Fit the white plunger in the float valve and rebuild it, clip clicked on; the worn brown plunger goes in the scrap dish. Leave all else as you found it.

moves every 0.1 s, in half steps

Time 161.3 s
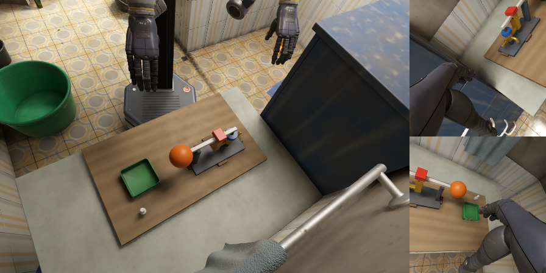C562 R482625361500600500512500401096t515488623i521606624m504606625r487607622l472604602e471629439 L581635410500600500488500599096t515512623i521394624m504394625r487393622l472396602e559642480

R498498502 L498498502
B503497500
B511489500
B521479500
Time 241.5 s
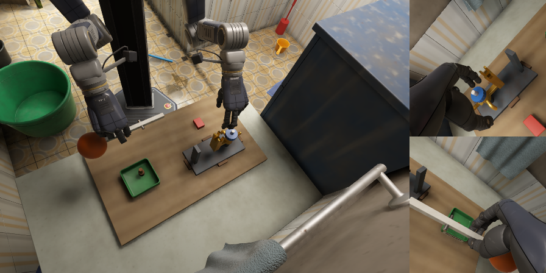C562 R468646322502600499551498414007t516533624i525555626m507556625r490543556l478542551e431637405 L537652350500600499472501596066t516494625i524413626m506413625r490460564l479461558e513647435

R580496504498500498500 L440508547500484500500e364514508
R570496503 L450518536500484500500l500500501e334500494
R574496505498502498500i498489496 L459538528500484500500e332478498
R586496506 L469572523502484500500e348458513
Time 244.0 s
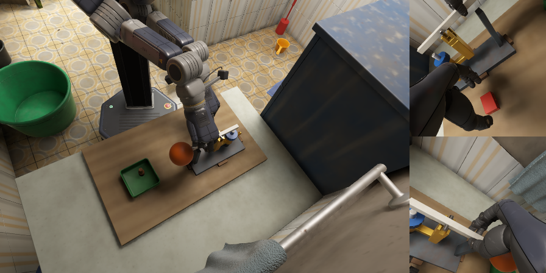C562 R524655323506600496549494413007t516533624i525555626m507556625r490543556l478542551e450619399 L524681360500600500448500585064t516493625i524414626m506414625r490460566l478461559e459638439

R498516502 L498528502498502500500t499496500i500504500m500505500
R498516502500500498500 L498530502t499496500i500504500m500505500
R496516502 L498526502t500496500i500505500m500505500
R496512502 L498520502t500496500i500505500m500505500
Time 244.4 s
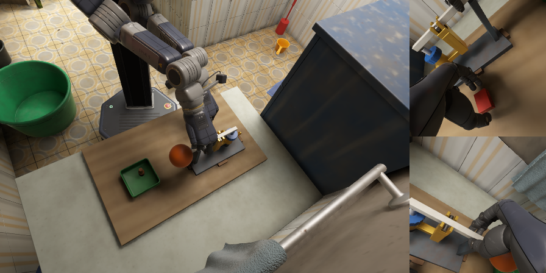C562 R524660323506600497548494413007t516533624i525555626m507556625r490543556l478542551e449620399 L524688360500600500449500586051t515487625i524420626m506422625r490460566l478461559e459638439

R498506502 Lt500496500i500505500m500505500
L498502500t500496500i500505500m500505500
Lt500496500i500506500m500505500
Lt500496500i500506500m500505500
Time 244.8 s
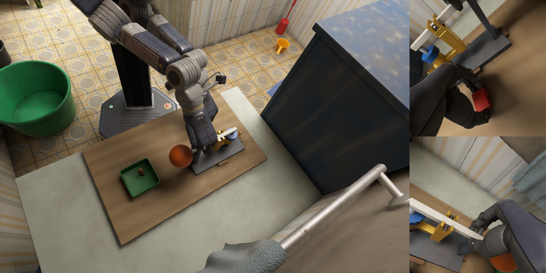C562 R524660323506600496548494413007t516533624i525554626m507556625r490543556l478542551e449620399 L524689360500600499449500586040t515483625i524427626m506428625r490460566l478461559e459638440

Lt500495500i500506500m500505500
L498498502t500499500i500506500m500505500
Lt500497499i500502499m500501499
Lt501489498i499504498m500503498r500500499l501500499
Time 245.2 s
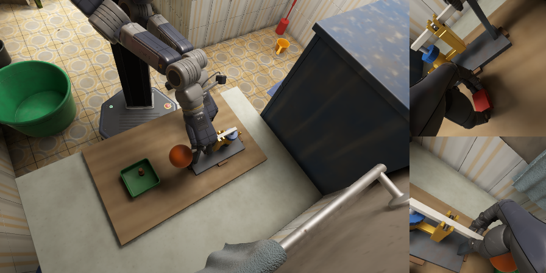C562 R524660323506600497548494413007t516533624i525554626m507556625r490543556l478542551e449620399 L524688360500600499449500586037t515483625i524431625m506431625r490460566l478461559e459638440

Rt502513496i498493497m499494497 Lt501481496i499506498m500506497r500500497l501500497
R498500502t501505499i499497499m500498499 Lt501481496i499508498m500508497
Rt500499500i500501500m500501500 Lr500500497l501500497
Rt500498500i500502500m500502500 Li499509498r500500497
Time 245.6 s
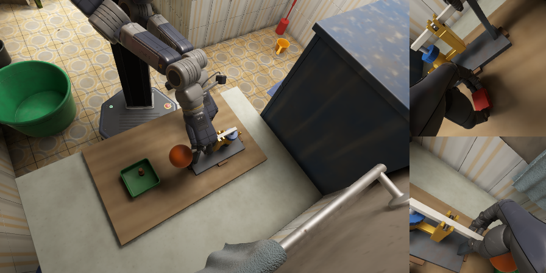C562 R524660323506600497548494413010t516532625i525556627m507557626r490543556l478542551e449620399 L524689360500600499449500586035t515480624i524430625m507430625r490460562l479461556e459638440

R498498502t500497500i500503500m500503500 Ll500500498
R498486502t500496500i500504500m500504500e508492504 Lr500500497l500500498
R496468500t500489500i499515499m500512500r500498503l501498502
R486448499500500502500t500491500i499514499m500512500r500497504l500499503 Lt502483497r500499497l500499498
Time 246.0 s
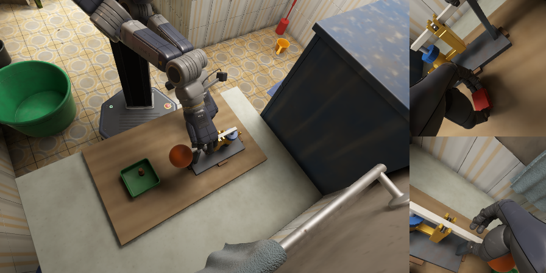C562 R524656323506600497548494413027t516524625i525565626m507565625r490542558l478540552e450619400 L524689360500600499449500586035t515480624i524430625m507430625r490460559l479460554e459638440

R472438497t500496500i499510499r500498506l501498506
R444446493502498502500
R415464488502496504500m499501500l500500503 L498496502m499508498r500499499l500499499
R401472485t499500500r500500502l500500502 L498482502
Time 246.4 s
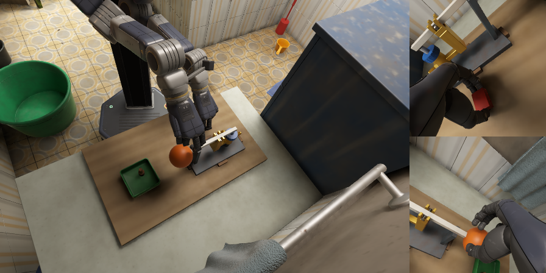C562 R510646321504600498550496414034t516522625i524572625m506571626r490540563l478539558e448622401 L524688360500600500449500586035t515481624i524430625m506431625r490459557l478459552e459638440

R401472485502498504500r500500502 L498464502
R403472484502498504500r500500502e486514495 L498434500r500499499l500499499e504504492
R405472484502498504500r500500502l501500501 L500410498e515512485
R407474486502498504500 L507400486e551530480
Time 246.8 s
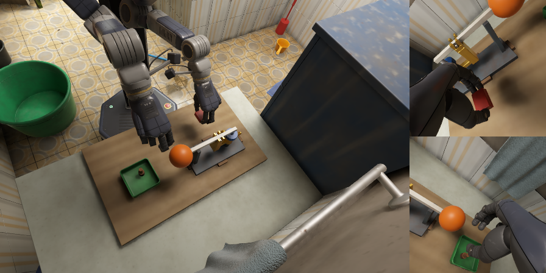C562 R491641318502600499551498414035t515522625i524572625m506571626r490540565l478539559e444626400 L524675360500600499449501586035t515481624i523430625m506431625r490458556l478458551e460639438

R415476486502498504500 L513404471r499499499e593544478
R444484491 L513434469e603540483
R474492497 L513466475e598530491
R488496501 L511478477e606524503
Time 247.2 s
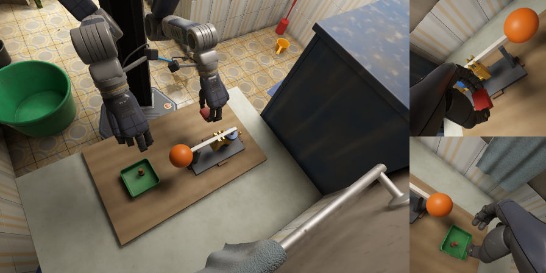C562 R478637316501600500552499415035t515522625i524572625m506571626r490540566l479539559e441627398 L527660352500600500448500586035t515481624i523430625m506431625r490457556l478458551e480647435

R490496500 L509480478e645516515
R490496500 L507482480e667502516
R490496500 L509480480
R492496500500498500500 L518472467500498500500
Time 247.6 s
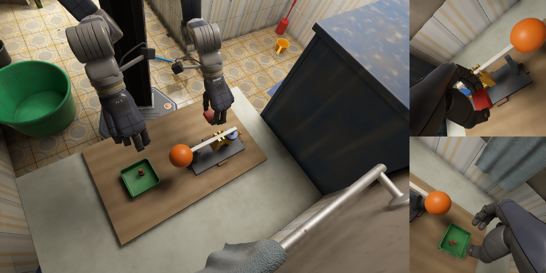C562 R477636316500600500552500415035t515522625i524572625m506571626r490540566l479539559e441628398 L530656347500600500448500586035t515481624i523430625m506431625r490457556l478458551e511648436

R494496500 L523454441
L527452429
L527466431
L522490449t500482496
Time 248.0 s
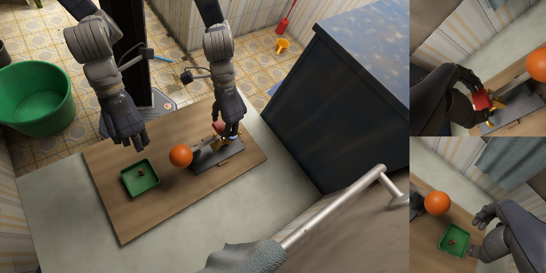C562 R476636315500600500553500415035t515522625i524572625m506571626r490540566l479539559e441628398 L535648334500600500448500585035t515481624i523430625m506431625r490457556l478458551e535638422

L509516478
L500524498e491508512
L498514504e495504512
Le500500506
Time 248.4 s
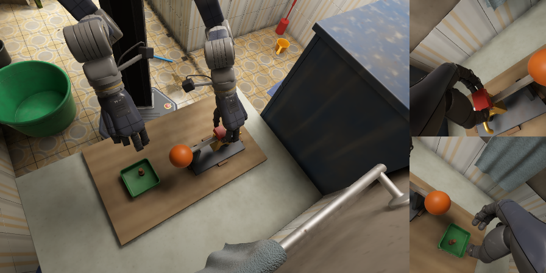C562 R476636316500600500553500415035t515522625i524572625m506571626r490540566l479539559e441628398 L537652331500600500448500585035t514480624i523431625m506430625r490457556l478458551e535638421

L498500502498500500500
hold
hold
L496498500502498496500
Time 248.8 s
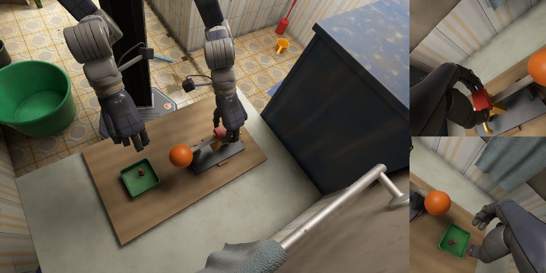C562 R476636315500600500553500415035t515522625i524572625m506571626r490540566l479539559e441627398 L537652331500600499448501585035t514480624i523431625m506430625r490457556l478458551e535638422

L496502500504498494500
L496508500
L496510500502500498500
L498510502
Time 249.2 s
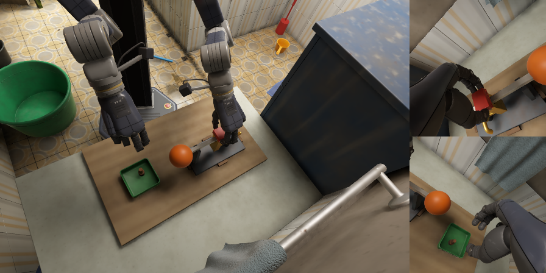C562 R476636315500600500553500415035t515522625i524572625m506571626r490540566l479539559e441627398 L536654330503600501447501585035t514480624i523431625m506430625r490457556l478458551e535638421

L498510502
L498506502t502483496
hold
hold
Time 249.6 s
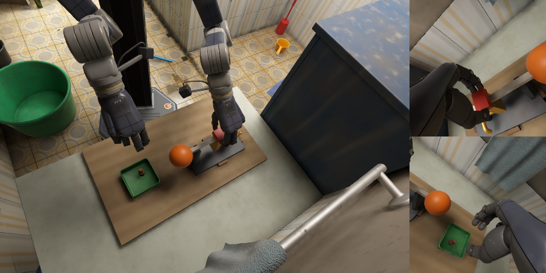C562 R476636315500600500553500415035t515522625i524572625m506571626r490540566l479539559e441627398 L536655331503600501447501585035t515480624i523431625m506430625r490457556l478458551e534639422

Lt503469491i499515496m500515494r500500501l501501501
L498500502t506453480i497524492m499523490
L498506502t507449475i497527490m499526488
L498512502t507448474i497528489m499527487
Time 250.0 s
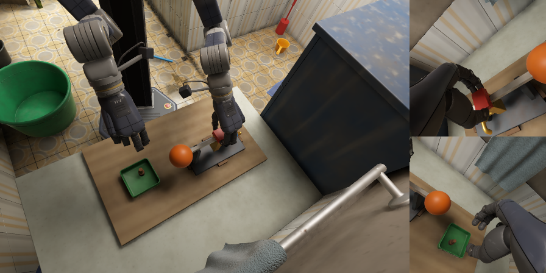C562 R476636316500600500553500415035t515522625i524572625m506571626r490540566l479539559e441627398 L536655331503600501447501585033t515479624i524431625m507431625r490458557l478459552e533639422

L496518502r500499499l500500499
L496526500
L496532500i494527490m506525489
L494534496m505515492
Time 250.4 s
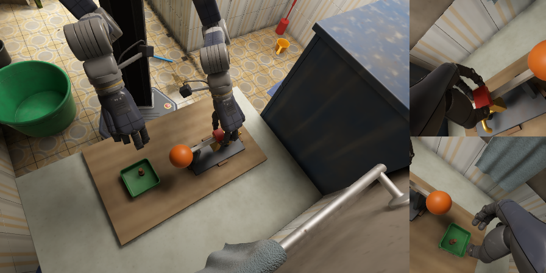C562 R476636317500600499553499415035t515522625i524572625m506571626r490540566l479539559e441627398 L537656332504600500446502584026t517476623i527429625m500442621r490457556l478459551e532640423

L494534494
hold
hold
hold
L492520490
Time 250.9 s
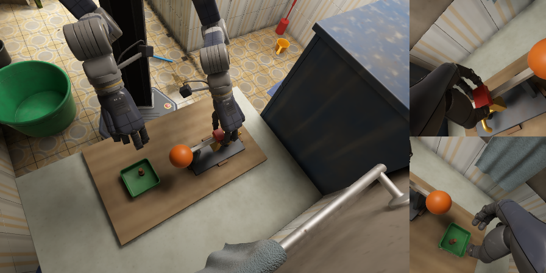C562 R476636316500600499553499415035t515522625i524572625m506571626r490540566l479539559e441627398 L537657332504600500446502584026t517476623i526429625m501442621r490457556l478459551e532640423

L492508490
L492498490
L492490490e514492491
L492488492
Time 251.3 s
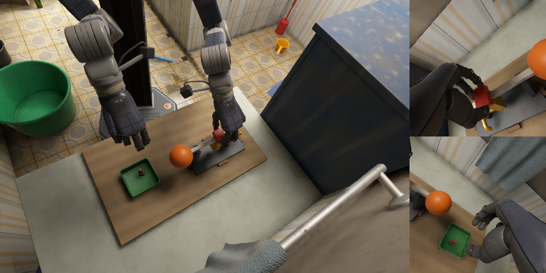C562 R477636316500600500553500415035t515522625i524572625m506571626r490540566l479539559e441628397 L537656332503600502446500584026t517476623i526428626m501441622r490457556l478459551e533639422

hold
hold
hold
hold
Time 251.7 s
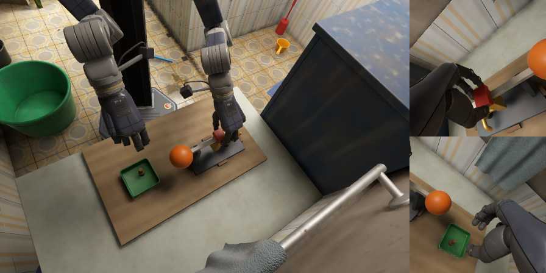C562 R476636315500600500553500415035t515522625i524572625m506571626r490540566l479539559e441628397 L537656332503600502446500584026t517475623i526428626m501441622r490457556l478459551e534639422

L494492496498498498500
L496492498500496496500
L496494500500496496500
L498498500500496498500
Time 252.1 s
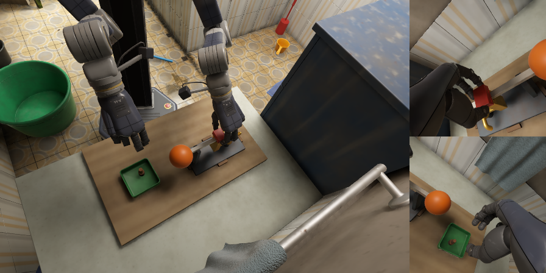C562 R476636315500600500553500415035t515522625i524572625m506571626r490540566l479539559e441628397 L537656332505600503444500583026t517475623i526428626m501441622r490457556l478459551e533639422

hold
Lt505453475i494532488m504516491
hold
hold
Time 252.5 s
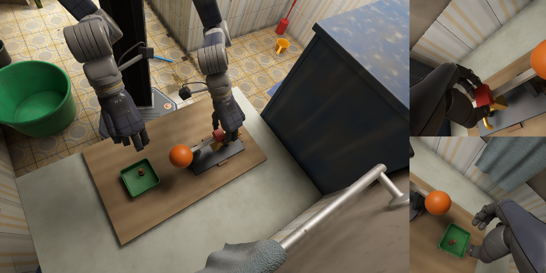C562 R476636316500600500553500415035t515522625i524572625m506571626r490540566l479539559e441628398 L538656332505600503443501582027t519476623i523428626m505440622r490457556l478459551e533639422

Lt501462485i498525492m500513493
Lt499486497i500509499m499505498
Lt499500500i501499500m499499500
Lt499501499i500498500m500498500
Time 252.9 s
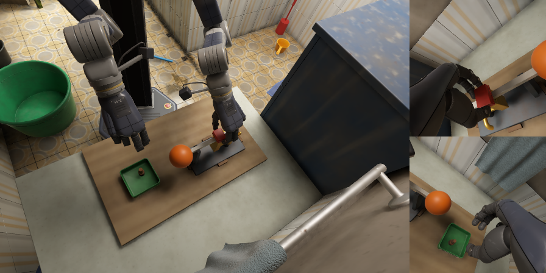C562 R476636315500600500553500415035t515522625i524572625m506571626r490540566l479539559e441628398 L538656332505600503443501582029t519478624i524427626m504440623r490457556l478459551e533639422

Lt499502499i500496500m500496500
Lt499503499i500496500m500495500
Lt498509500i500491499m501484502r500502503l500500503
Lt497507501i500496500m501480503l500501503
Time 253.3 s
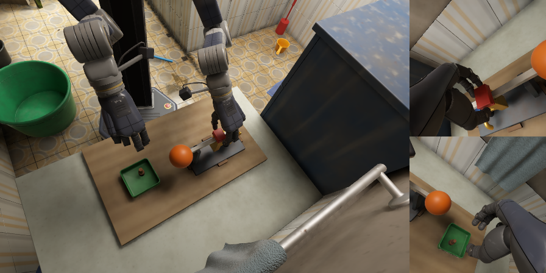C562 R476636316500600500553500415035t515522625i524572625m506571626r490540566l479539559e441628398 L537656332505600503443500582039t518482623i524421626m504435623r490457557l478459551e533639422

Lt497503501i500500499m503480502r500502507l501502506
Li500503500m503486501r500500504l500501504
L500496502m502499501r500500503l500500503
L498488502498504502500m500505500r500500502l500500502
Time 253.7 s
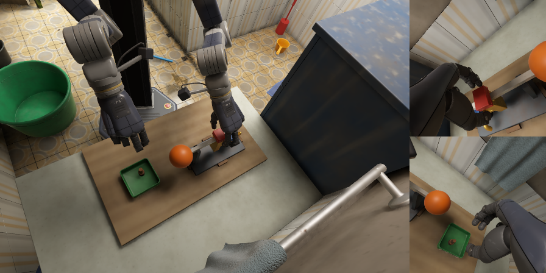C562 R476636315500600500553500415035t515522625i524572625m506571626r490540566l479539559e441628398 L537656332505600503443501582053t516486624i524421625m507415625r490459562l478460557e533639422

L496478502496506504500m500507500r500500502
L496474500496506506500r500500502
L496476500496506506500r500500502l501500501
L496486500
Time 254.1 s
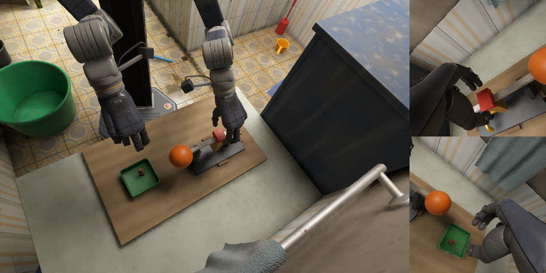C562 R476636315500600500553500415035t515522625i524572625m506571626r490540566l479539559e441628398 L536651331501600500447500585049t515485624i524422626m507422625r490459565l478461559e535638421

Lr500501501
hold
hold
L498498502t500492500i500509500m500508500
Lt500488500i500512500m500512500
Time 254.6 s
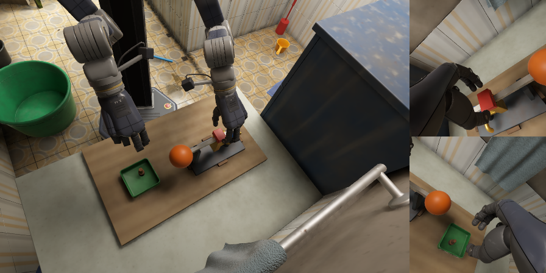C562 R476636315500600500553500415035t515522625i524572625m506571626r490540566l479539559e441628398 L536651331500600500447501585040t515482624i524426626m507426625r490460566l479461559e535638421

Lt500489500i500513500m500512500
Lt500490500i500512500m500512500
Lt500491500i500506500m500505500
Lt499495500i500504500m500505500
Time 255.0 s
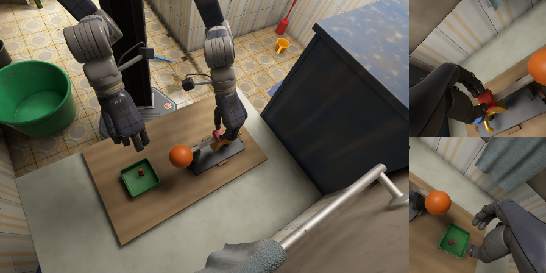C562 R476636315500600500553500415035t515522625i524572625m506571626r490540566l479539559e441628398 L536651331500600500447501585016t516470624i524439626m507438625r490460566l479461559e535638421

Lt501490497i499508498m499507498r500500499
Lt500499500i500501500m500502500r500499500
Lt501490497i499505498m499505498r500500499
Lt502478491i498511496m499510495r500500497l500500498
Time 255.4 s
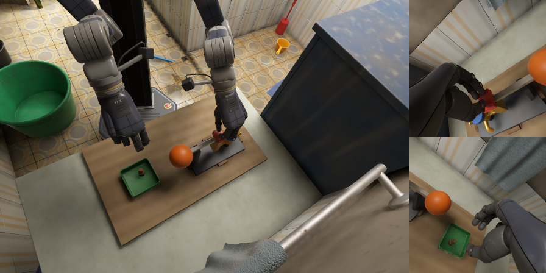C562 R476636315500600500553500415035t515522625i524572625m506571626r490540566l479539559e441628398 L536651331500600500447501585001t516461622i523445624m506444624r490460565l479461559e535638421

L498504500t500499500i500501500m500501500r500500501l500501500
L498512502t499509504i501494502m501494503
L498522502m501493503r500500502l500500502
L498526502
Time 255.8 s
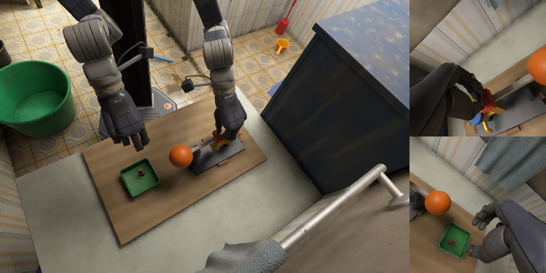C562 R476636316500600500553500415035t515522625i524572625m506571626r490540566l479539559e441627398 L536652331501600498447502585003t515461623i523444625m506443625r490460566l478461559e534639422

L498538502t499505502i501496501m500497501
L498548500504500502500t499507502i501496501
L500552500t499508502i501495501
Lt499510502m500498501
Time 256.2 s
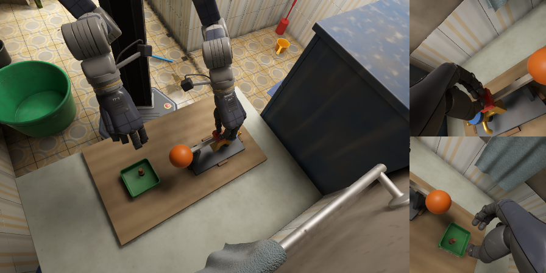C562 R475636316501600499553499415035t515522625i524572625m506571626r490540566l479539559e441627398 L536652331501600497448503585003t515460622i523443624m506442624r490460566l478461560e533640423

L500548500t499511503e492508510
L500540500t499512504i501495502m500497502
L500528500t500502501i500499501m500501500r500500499l501500499
L498512500t501491497i499504499m500505498r500500497l501500497
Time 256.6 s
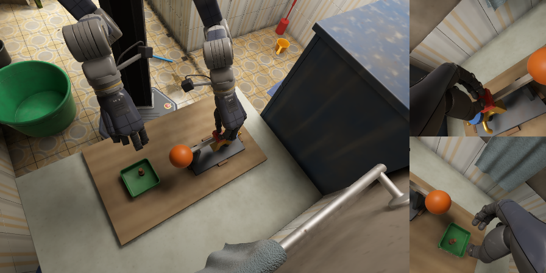C562 R476636316500600500553500415035t515522625i524572625m506571626r490540566l479539559e441628397 L536652331500600498448502585003t515461623i523443624m506442624r490460566l479461559e534639422

L498500500t502484493i499508497m499509496
L498490502t502487495i499506498m499506497r500500497l501500497
L496486506t499511504i501495502m500494503r500500502l500500502
Li501495502r500500502l500500502
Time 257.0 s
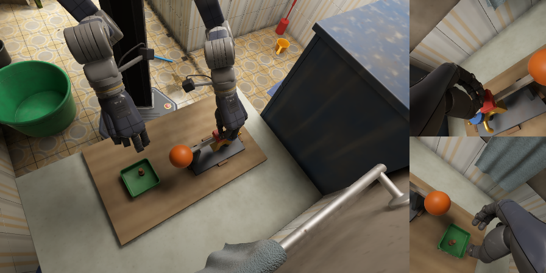C562 R476636315500600500553500415035t515522625i524572625m506571626r490540566l479539559e441628397 L536651331500600500447500585000t516458622i523443625m506444624r490460564l479461558e535639421

hold
Lr500500501l500500501
hold
hold
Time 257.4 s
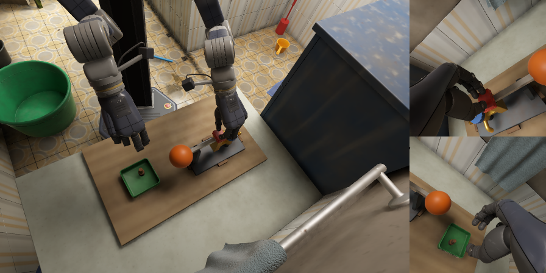C562 R476636315500600500553500415035t515522625i524572625m506571626r490540566l479539559e441628398 L536651331500600500447500585010t515465624i524441626m506440625r490460566l479461559e535638421

Lt500504500i500497500m500497500
Lt500512500i500488500m500488500
L498498502t500519500i500482500m500482500
Lt500515500
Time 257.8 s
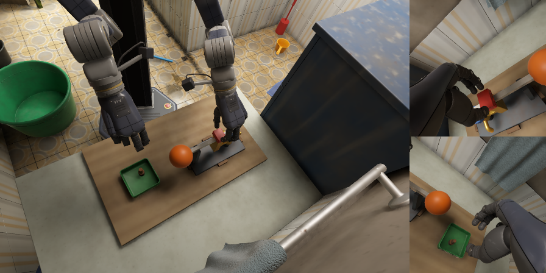C562 R476636315500600500553500415035t515522625i524572625m506571626r490540566l479539559e441628398 L536651331500600500447500585038t515480625i524426626m506426626r490460566l479461559e535638421

hold
hold
hold
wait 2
L498506502
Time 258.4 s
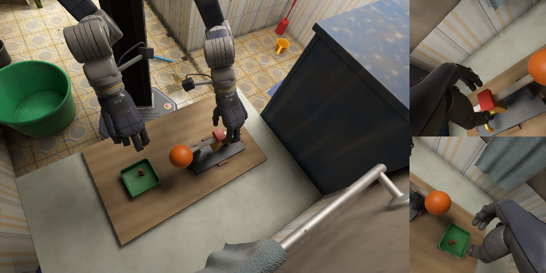C562 R476636315500600500553500415035t515522625i524572625m506571626r490540566l479539559e441628398 L536651331500600500447500585048t515485624i524422626m506422625r490460566l479461559e535638421

L498516500
L498520500
L498518502
L500510502500502500500
